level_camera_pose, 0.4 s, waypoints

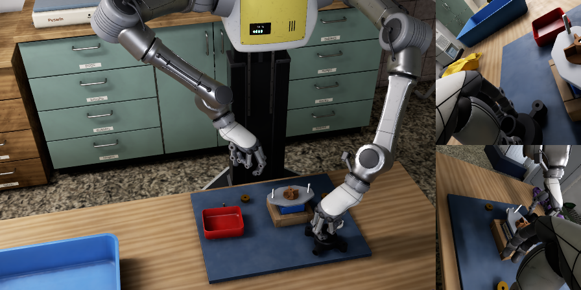R 54 943 1170, 0 100 0, 82 0 -57, 53, tips 13 16 134, 26 85 135, 6 86 135, -11 43 71. L 260 999 957, 0 100 0, 86 0 51, 23, tips 15 -30 134, 26 -70 136, 6 -68 135, -11 -47 60. Base. Camera 1061, -2 59 80, 100 3 0
R514736543500600500582500443053t500500500i500500500m500500500r500500500 L565750489500600500586500551023t500500500i500500500m500500500r500500500 B500500500

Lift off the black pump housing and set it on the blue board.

L565743490500600499585500552040t499510500i499490499m500488500r500503507
